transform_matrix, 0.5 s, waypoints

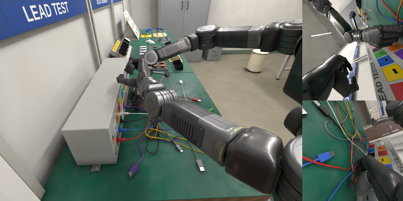R 619 -264 -4, 40 -1 -91, 1 100 0, 0, tips 18 39 102, 19 54 103, 7 44 71, -10 41 63, -21 39 57. L 657 -185 207, 89 -46 2, 45 86 -22, 10, tips 18 -29 106, 17 -65 108, 6 -43 74, -10 -41 66, -22 -39 60. Base. Camera 572 329 431, -3 -83 -56, -100 5 -2
right matrix: -0.915 0.014 0.404 0.619 0.012 1.000 -0.006 -0.264 -0.404 -0.001 -0.915 -0.004; gripper: 0.000; thumb: 0.018 0.039 0.102; index: 0.019 0.054 0.103; middle: 0.007 0.044 0.071; ring: -0.010 0.041 0.063; little: -0.021 0.039 0.057
left matrix: -0.089 0.453 0.887 0.657 -0.205 0.863 -0.461 -0.185 -0.975 -0.223 0.016 0.207; gripper: 0.010; thumb: 0.018 -0.029 0.106; index: 0.017 -0.065 0.108; middle: 0.006 -0.043 0.074; ring: -0.010 -0.041 0.066; little: -0.022 -0.039 0.060
base: 0.000 0.000 0.000

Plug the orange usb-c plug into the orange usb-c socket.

right matrix: -0.914 0.013 0.405 0.618 0.010 1.000 -0.008 -0.265 -0.405 -0.003 -0.914 -0.006; gripper: 0.012; thumb: 0.017 0.028 0.109; index: 0.016 0.068 0.110; middle: 0.006 0.044 0.074; ring: -0.010 0.040 0.066; little: -0.021 0.039 0.059
left matrix: -0.088 0.453 0.887 0.656 -0.205 0.863 -0.461 -0.186 -0.975 -0.222 0.016 0.207; gripper: 0.009; thumb: 0.018 -0.029 0.107; index: 0.017 -0.064 0.107; little: -0.021 -0.039 0.060
